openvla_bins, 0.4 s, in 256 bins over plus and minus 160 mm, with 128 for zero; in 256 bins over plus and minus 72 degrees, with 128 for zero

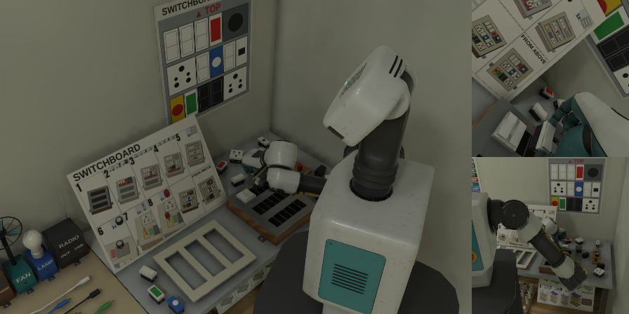R 59 65 1435, 10 60 79, -68 -54 49, 24, tips 15 21 124, 15 74 125, 6 45 63, -10 43 56, -22 42 51. Base. Camera 1051, 0 -78 -63

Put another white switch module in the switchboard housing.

128 133 129 128 128 128 25 128 127 128 128 128 128 128 128 128 128 128 128 128 128 128 128 128 128
